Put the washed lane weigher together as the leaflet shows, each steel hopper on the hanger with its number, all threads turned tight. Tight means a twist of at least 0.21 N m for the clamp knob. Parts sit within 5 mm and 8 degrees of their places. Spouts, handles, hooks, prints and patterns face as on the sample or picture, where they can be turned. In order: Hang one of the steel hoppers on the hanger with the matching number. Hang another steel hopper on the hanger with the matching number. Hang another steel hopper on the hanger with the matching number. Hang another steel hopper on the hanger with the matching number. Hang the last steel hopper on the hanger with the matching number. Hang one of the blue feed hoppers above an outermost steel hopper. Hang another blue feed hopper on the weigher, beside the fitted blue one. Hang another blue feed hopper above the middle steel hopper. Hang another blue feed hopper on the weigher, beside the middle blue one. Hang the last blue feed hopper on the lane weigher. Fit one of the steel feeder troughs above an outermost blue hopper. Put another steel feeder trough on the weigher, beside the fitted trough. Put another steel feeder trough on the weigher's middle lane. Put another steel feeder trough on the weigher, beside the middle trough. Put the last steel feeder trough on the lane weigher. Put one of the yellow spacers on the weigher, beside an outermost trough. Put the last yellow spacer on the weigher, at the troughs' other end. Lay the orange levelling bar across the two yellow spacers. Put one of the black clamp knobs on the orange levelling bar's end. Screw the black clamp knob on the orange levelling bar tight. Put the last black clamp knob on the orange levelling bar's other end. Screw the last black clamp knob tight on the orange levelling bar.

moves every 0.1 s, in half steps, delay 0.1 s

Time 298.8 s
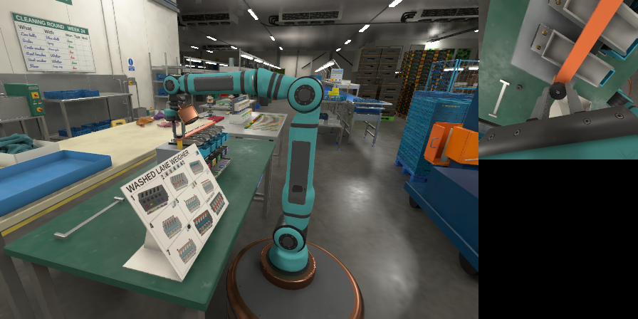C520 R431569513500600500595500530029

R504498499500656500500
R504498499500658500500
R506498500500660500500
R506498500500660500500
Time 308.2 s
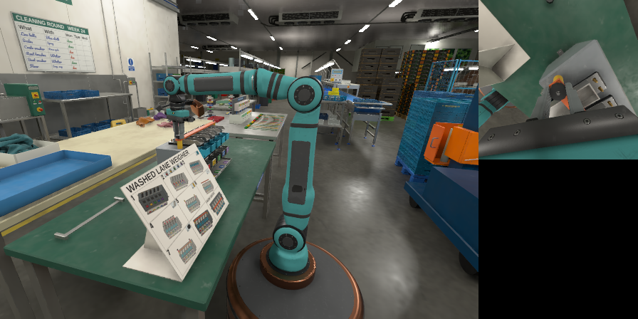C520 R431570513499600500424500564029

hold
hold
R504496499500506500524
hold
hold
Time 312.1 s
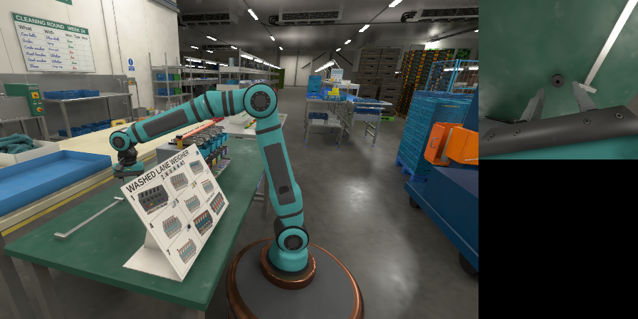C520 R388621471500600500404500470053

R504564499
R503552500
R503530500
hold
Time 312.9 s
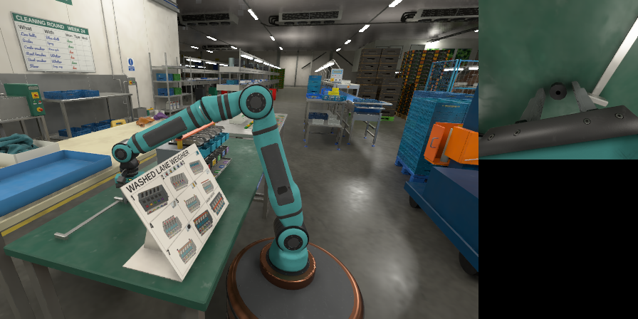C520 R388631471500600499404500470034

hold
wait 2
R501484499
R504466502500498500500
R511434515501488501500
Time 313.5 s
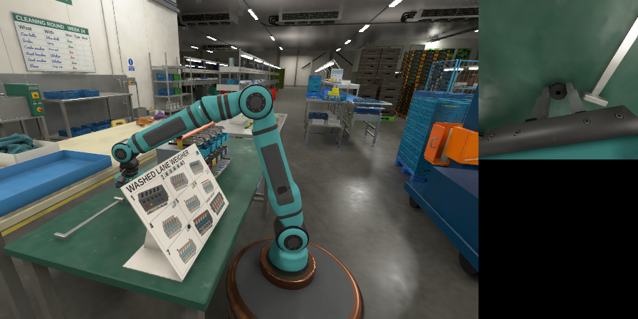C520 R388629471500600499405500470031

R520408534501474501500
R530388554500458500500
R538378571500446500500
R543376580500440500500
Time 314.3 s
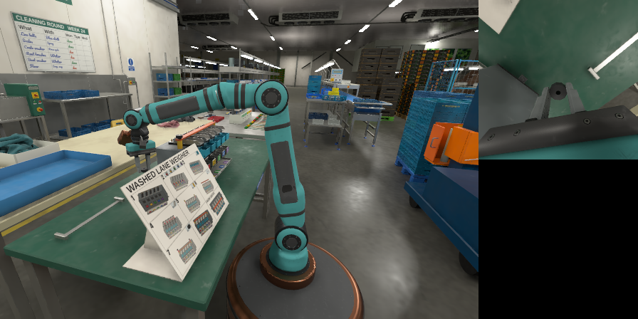C520 R398597491500600499431499427031

R547376587501434499500
R548380589500434500500
R549384593500434500500
R552392599500432500500
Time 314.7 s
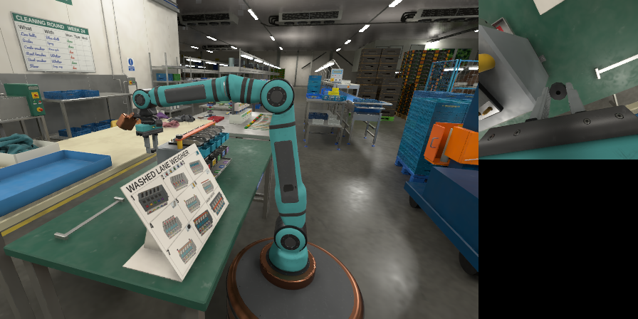C520 R404579504500600499461499408031

R556400606500430500500
R558416615500430500500
R562430622500430500500
R567446628501430499500
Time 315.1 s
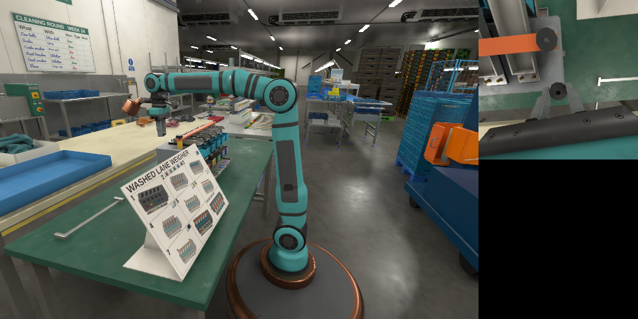C520 R413565521500600499497499400031

R569458632503430500500
R571470635503432500500
R570476636503434500500
R571480638501434499500
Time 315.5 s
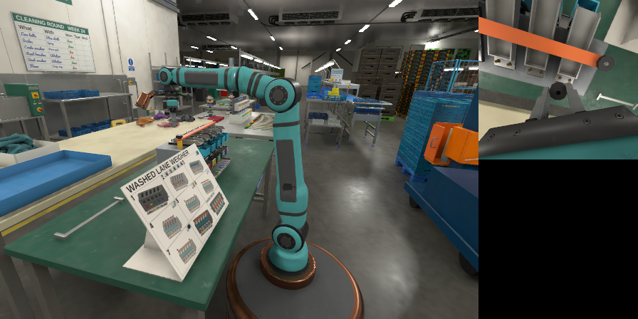C520 R423560542500600500532500405031

R571482638501434499500
R571482638501434499500
R571482638501434499500
R571482638501434499500
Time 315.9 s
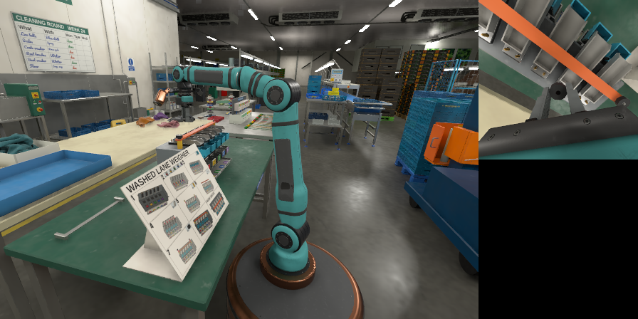C520 R433558563500600500563500422031

R571482638501434499500
R571482638501434499500
R571482638501434499500
R571482638501434499500
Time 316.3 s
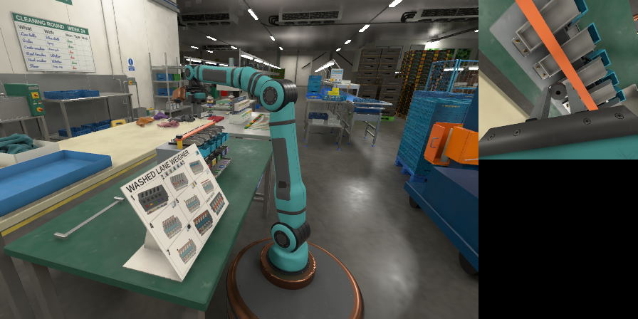C520 R443555584500600500586500449031

R570482636501434499500
R570482636501434499500
R570482634501436499500
R564486621501442499500
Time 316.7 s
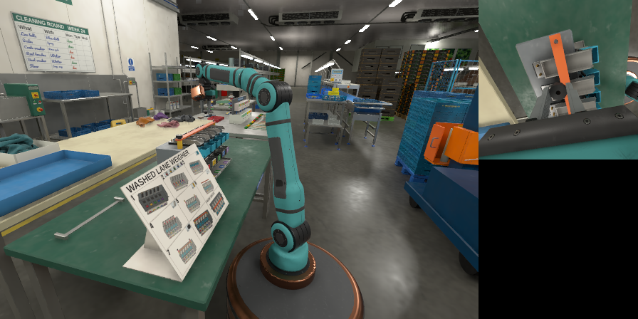C520 R455552608500600500599500485031

R553492600501452499500
R536506570501468499500
R522516539501480499500
R510518517
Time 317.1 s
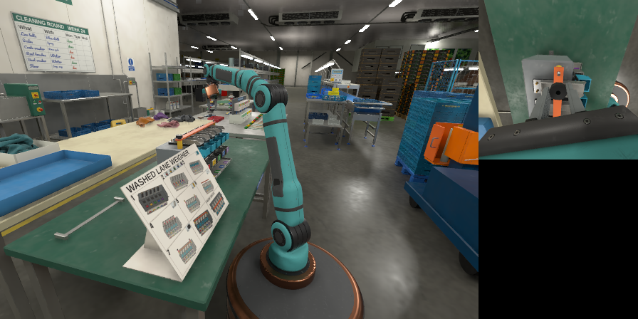C520 R460553619500600501600500503031

hold
hold
hold
hold
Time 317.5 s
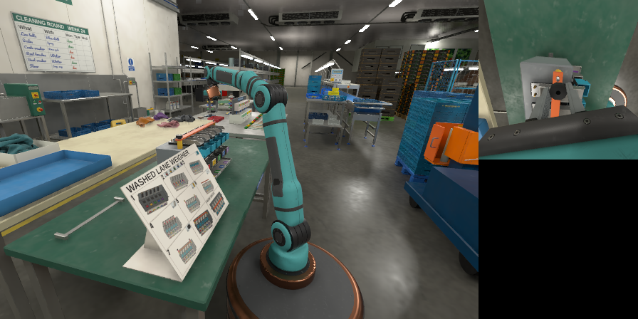C520 R460555619501600501600499504031

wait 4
R501506499
R501516499
R501528499
R501538499
R503538497
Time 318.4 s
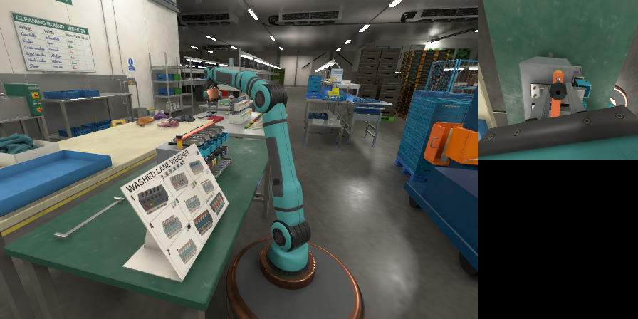C520 R460558620501600501600499504031

R503536497
R503526497
R503520497
R503512500
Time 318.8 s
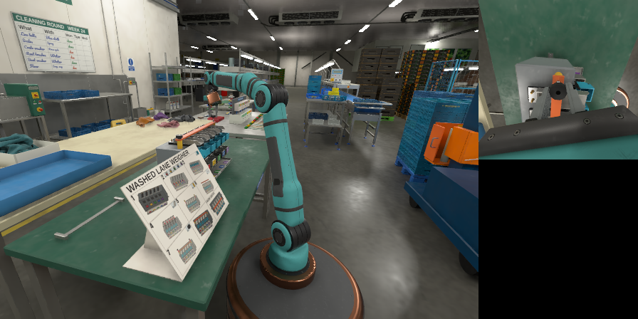C520 R460563619501600501600499504031

R503510500
R503512500
R501514499
R501516499
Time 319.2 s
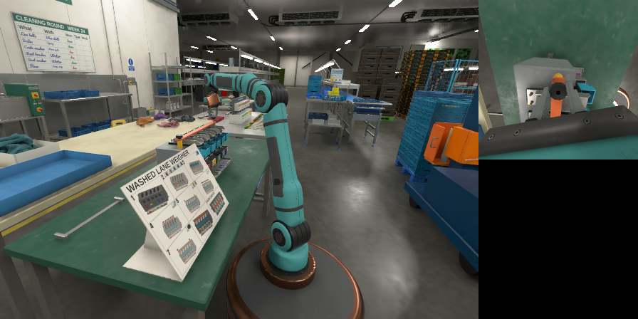C520 R460565620501600501600499504031

R501514499
hold
hold
hold
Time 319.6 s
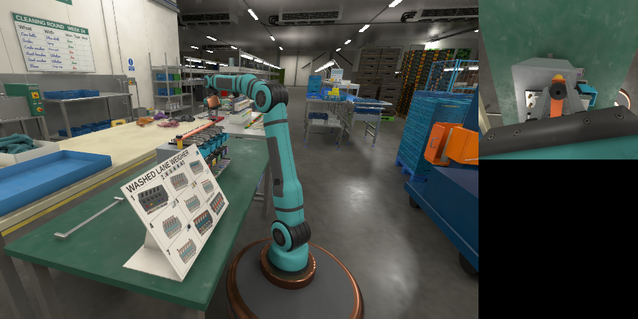C520 R460568619501600501600499504031

hold
R503498500500528500500
R504498499500558500500
R504498499500598500500
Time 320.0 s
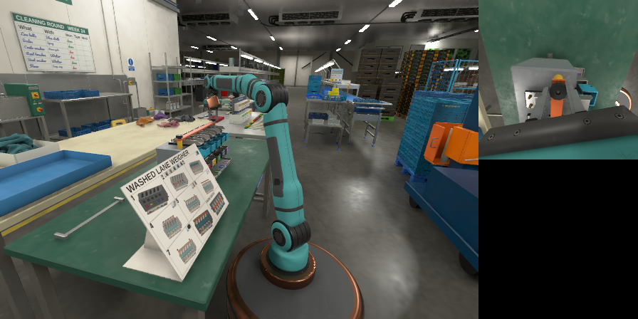C520 R460568619501600501600499494030

R504498499501626501500
R504498499501644501500
R506498497501654501500
R506498497501656501500
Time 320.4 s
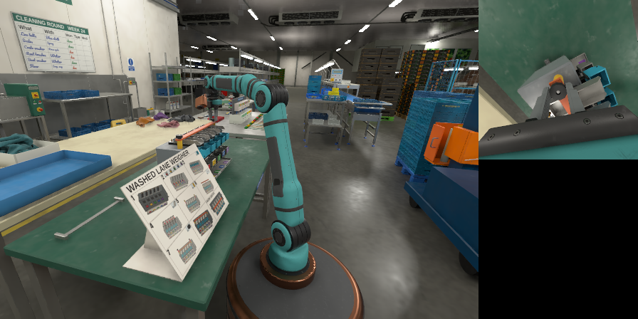C520 R460568619501600500574499432030

R504498496501658501500
R504498496501658501500
R506498495501660501500
R506498495500660500500
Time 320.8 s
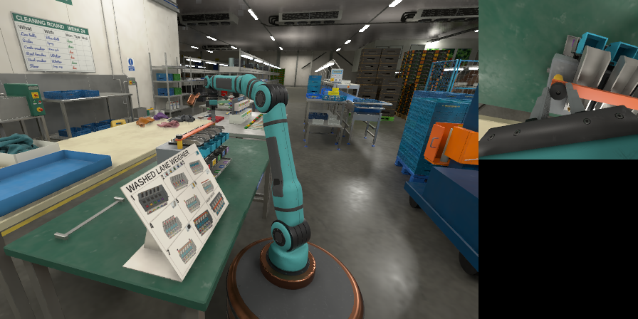C520 R460568619501600500500500400030

R505498493500660500500
R505498493500658500500
R505498493500658500500
R505498493500658500500
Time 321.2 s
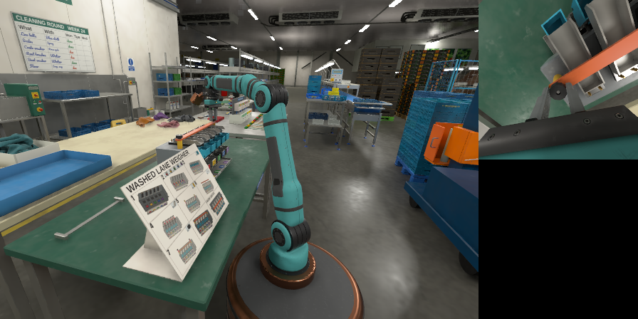C520 R460568619500600499426499433030

R502498493500658500500
R502498493500658500500
R502498493500658500500
R502498493500660500500
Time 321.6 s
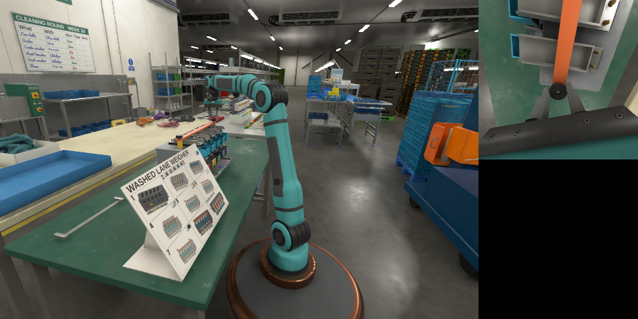C520 R460568619499600499400500510030

R500498494500660500500
R500498494500660500500
R500496494499658501500
R502496496499658501500
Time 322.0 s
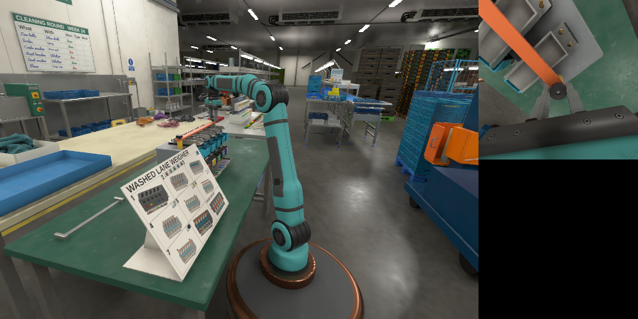C520 R460568619499600500441500581030

R500496497499658501500
R500496497499658501500
R500496497499656501500
R500496497499640501500
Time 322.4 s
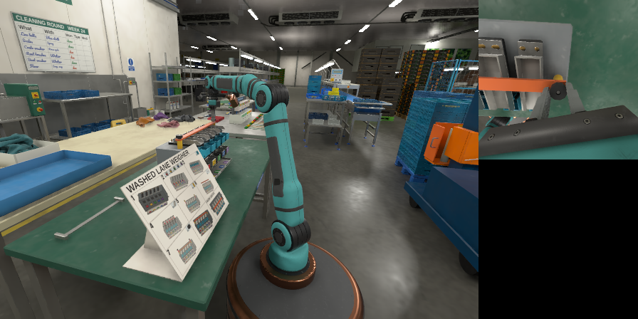C520 R460568619500600501519500598030

R500496497499616501500
R500496497500578500500
hold
hold
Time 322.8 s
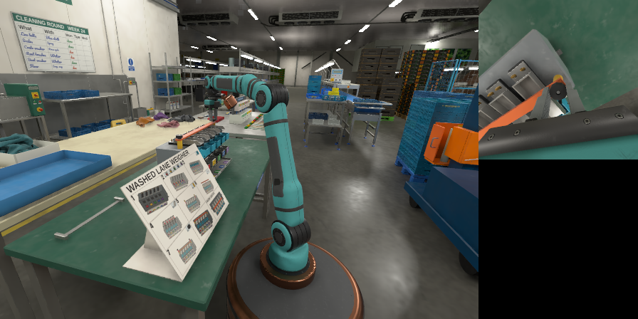C520 R460568619500600501565500576030

hold
hold
hold
R500496497500500500510
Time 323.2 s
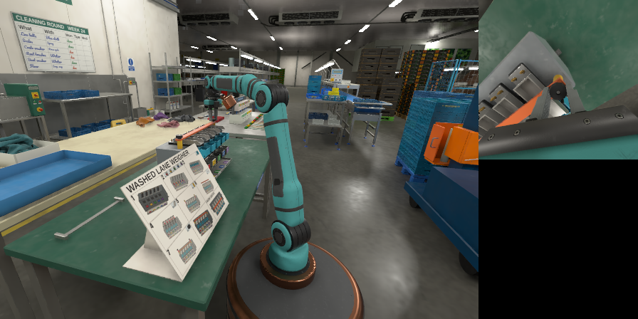C520 R460568619500600501566500575030

R500496497501500501509
hold
hold
R504498499500496500500
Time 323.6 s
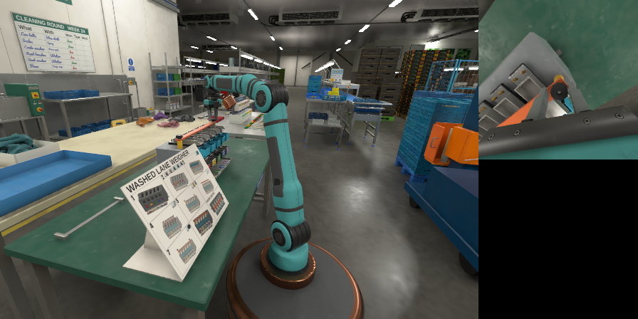C520 R460568619500600501566499575039

R503498500500478500500
R501498499500452500500
R501496499500416500500
R503496497500384500500
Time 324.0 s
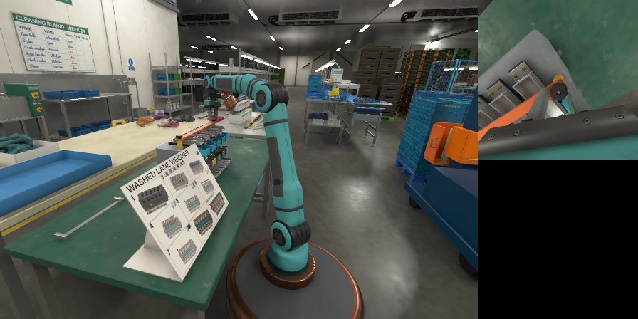C520 R460568619499600501551500586039

R503496497500362500500
R503498497500350500500
R503498497500344500500
R503498497500342500500
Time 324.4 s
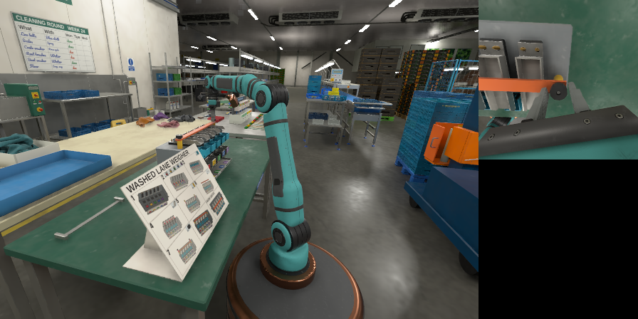C520 R460568619499600500479500598039

R501496499500342500500
R501496499500342500500
R501496499501342501500
R503496497501342501500
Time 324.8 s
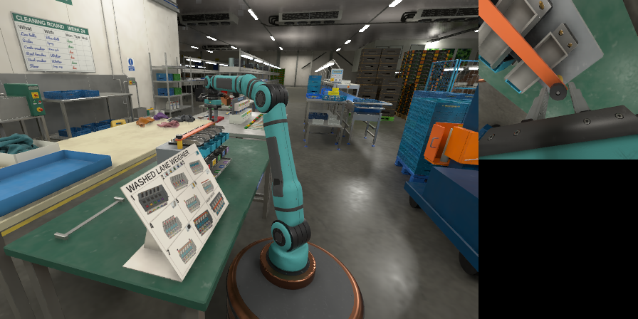C520 R460568619500600499413501550039

R503496497501342501500
R504496499501342501500
R503498500500342500500
R503498500500344500500
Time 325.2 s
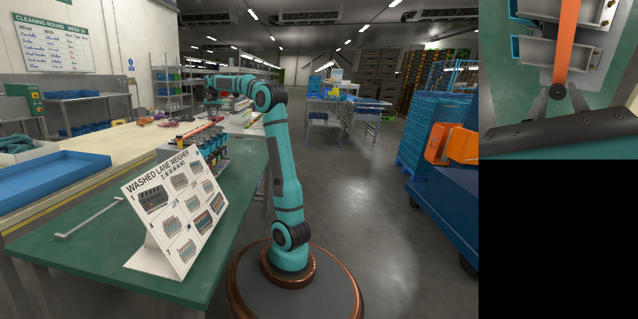C520 R460568619501600499405500469039

R503498497500344500500
R503496497499342501500
R503496497499342501500
R503496500499342501500
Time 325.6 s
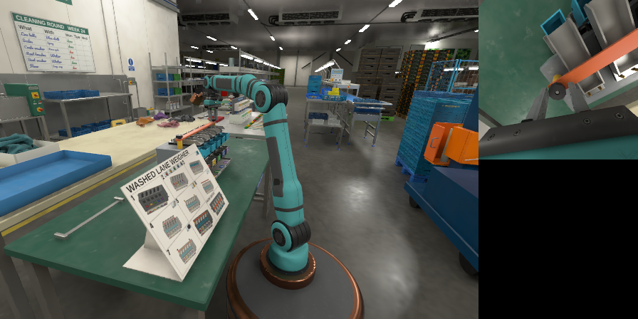C520 R460568619501600500459500409039

R503498500500342500500
R503498500500342500500
R503498497500342500500
R501496499500342500500
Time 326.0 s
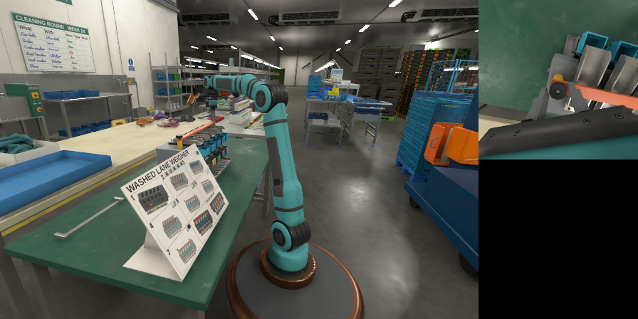C520 R460568619501600501540500408039

R501496499499342499500
R503496500499342499500
R503498500499342499500
R503498497499348499500
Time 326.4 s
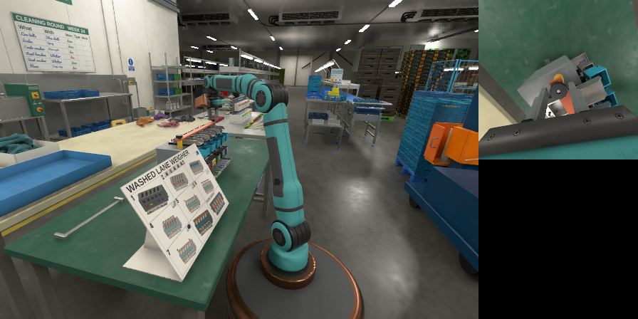C520 R460568619500600501595500468039

R503500497500374500500
R504500496500406500500
R506500497500444500500
hold
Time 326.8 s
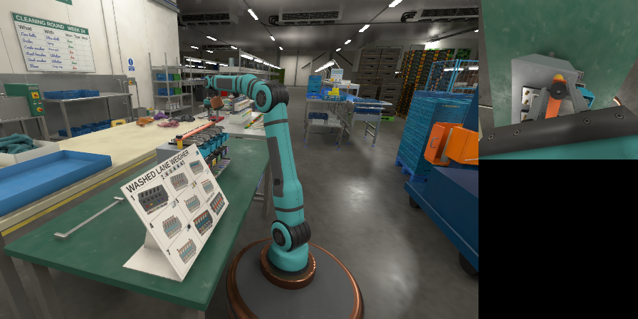C520 R460569619500600501597500526039

hold
R501496499500498500477
hold
hold
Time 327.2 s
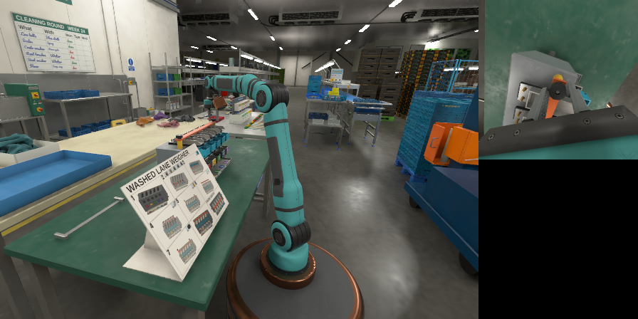C520 R460569619500600501595500530029

hold
R501498499500504500500
R501498499500522500500
R501498499500546500500
R501498499500584500500
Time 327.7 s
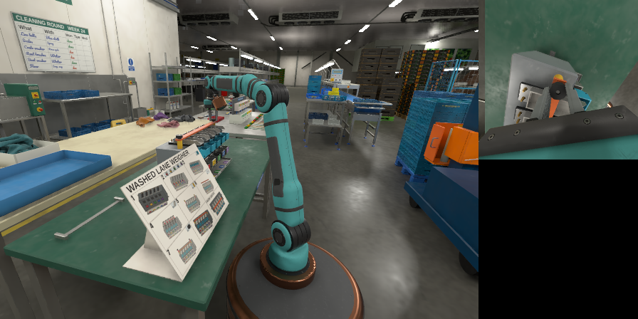C520 R460569619500600501597500525029

R504498499500614500500
R504498499500638500500
R504498499500648500500
R504496499500654500500
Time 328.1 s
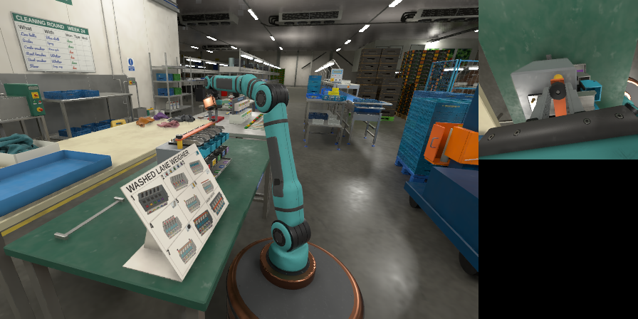C520 R460569619501600501595500468029

R504496499500656500500
R504496499500656500500
R506496497500658500500
R506496497500658500500
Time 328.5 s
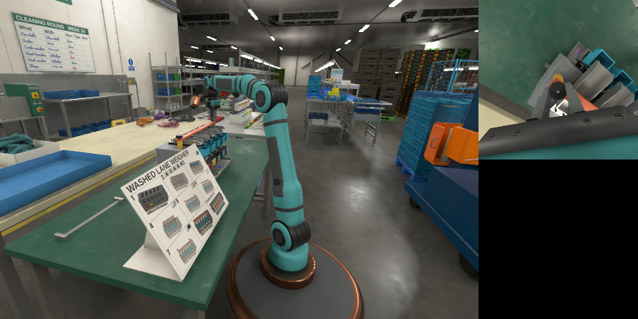C520 R460569619501600500541500409029

R506496497500658500500
R504496496500656500500
R506496495500656500500
R506496495500656500500
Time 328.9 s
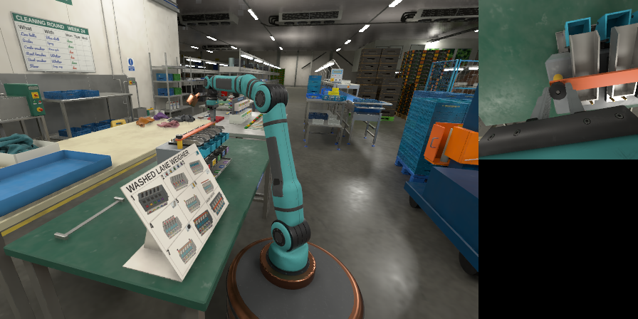C520 R460569619501600499461500408029

R506496495500656500500
R506496495500658500500
R506496495500658500500
R505496493500658500500
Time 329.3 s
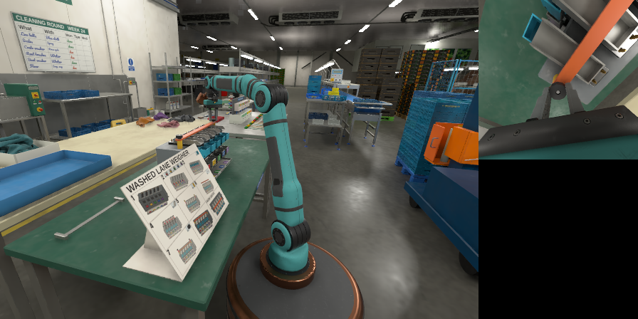C520 R460569620500600499406499467029

R503496494500656500500
R503496494500656500500
R503496494500656500500
R503496494500656500500
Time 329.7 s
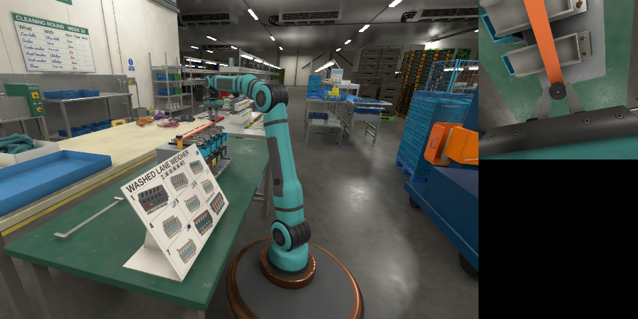C520 R460569620499600500412499547029

R503496494500656500500
R502496496499656501500
R502496496499656501500
R502496496499656501500
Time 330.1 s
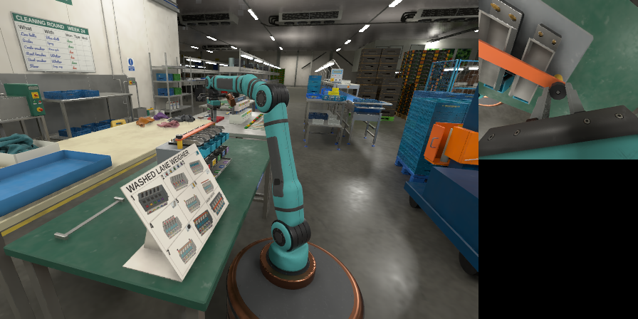C520 R460569619499600500475499597029

R502496496499650501500
R502496496499630501500
R500496497499604501500
R500494497499566501500
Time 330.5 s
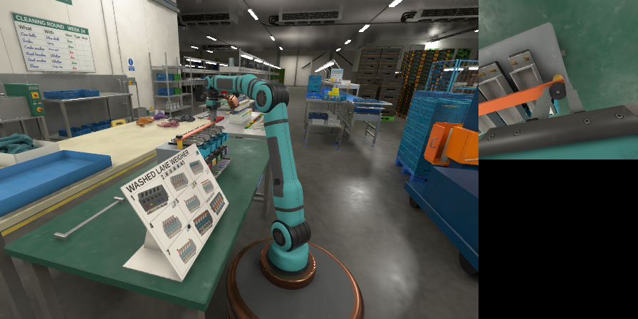C520 R460569619500600501549499587029

R500494497500536500500
hold
hold
hold
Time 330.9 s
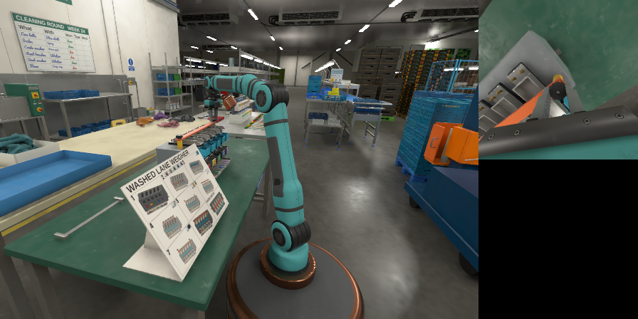C520 R460569619500600501567499574029

hold
R501494499499500501510
hold
hold
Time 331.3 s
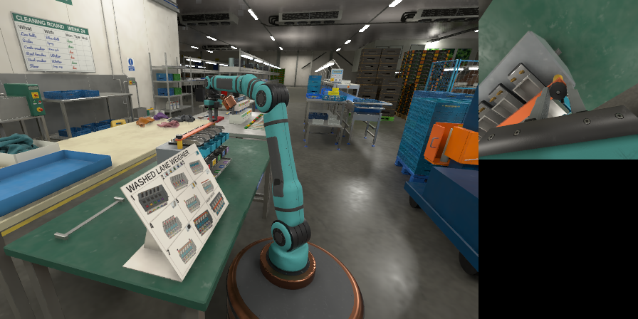C520 R460568619500600500567500574039

hold
R503498497501496501500
R503498497501484501500
R503498497500468500500
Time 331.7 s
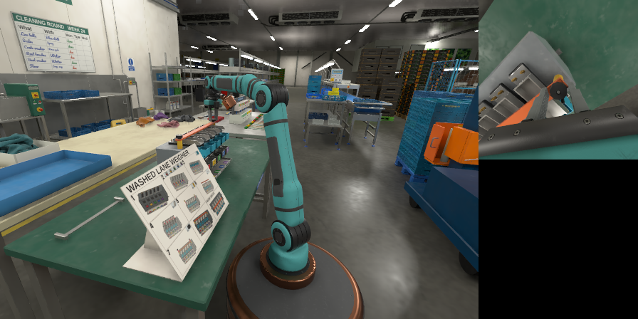C520 R460569619499600500566500575039

R501498499500444500500
R501498499500420500500
R501498499500394500500
R503496497500374500500
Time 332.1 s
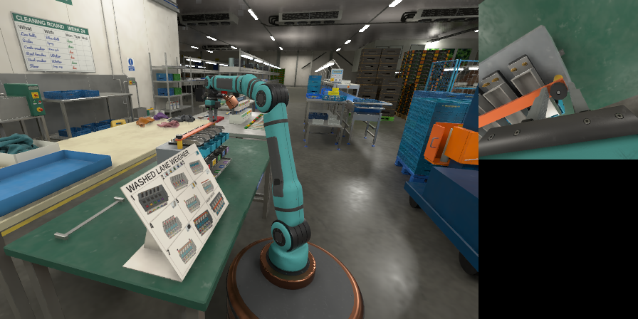C520 R460569619499600500535500594039

R503496497500358500500
R503496497501350501500
R503496497501344501500
R503496497501344501500
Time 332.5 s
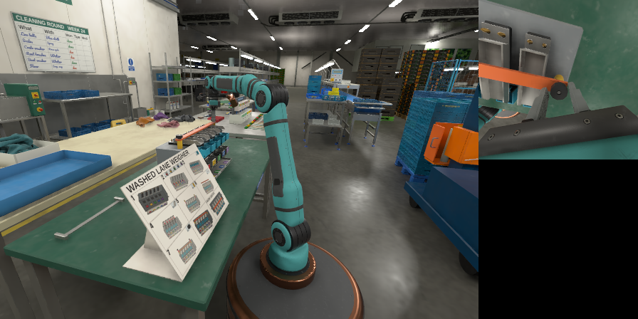C520 R460569619499600499451501587039

R501498499503342500500
R503498500501342501500
R503498500501342501500
R504496499500344500500
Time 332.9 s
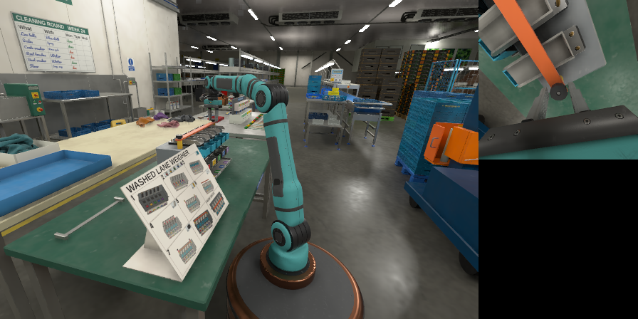C520 R460569619500600499406500533039

R503496497500344500500
R503496497500344500500
R503498497501344501500
R503498500500342503500
